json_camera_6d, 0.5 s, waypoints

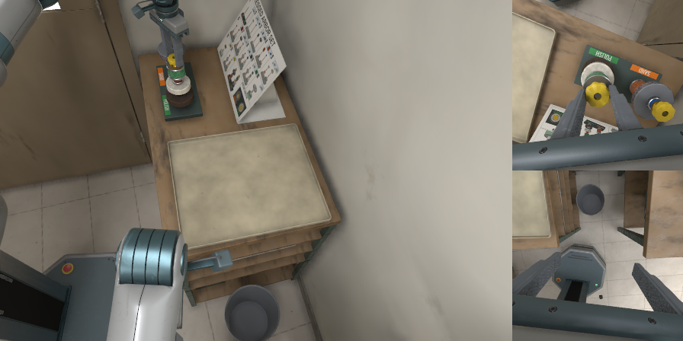R -146 240 635, -8 51 85, 7 86 -51, 128. L -266 -366 1113, -8 51 85, -69 -64 32, 41. Base. Camera 1020, 8 -51 -85
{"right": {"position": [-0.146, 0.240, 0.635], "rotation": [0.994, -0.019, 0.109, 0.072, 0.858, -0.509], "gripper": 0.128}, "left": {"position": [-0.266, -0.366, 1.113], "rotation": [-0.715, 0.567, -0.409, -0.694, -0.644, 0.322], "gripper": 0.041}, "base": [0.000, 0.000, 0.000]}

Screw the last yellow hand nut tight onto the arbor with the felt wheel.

{"right": {"position": [-0.147, 0.240, 0.635], "rotation": [0.994, -0.019, 0.108, 0.072, 0.858, -0.509], "gripper": 0.128}, "left": {"position": [-0.266, -0.366, 1.113], "rotation": [-0.847, 0.415, -0.332, -0.525, -0.750, 0.402], "gripper": 0.031}, "base": [0.000, 0.000, 0.000]}
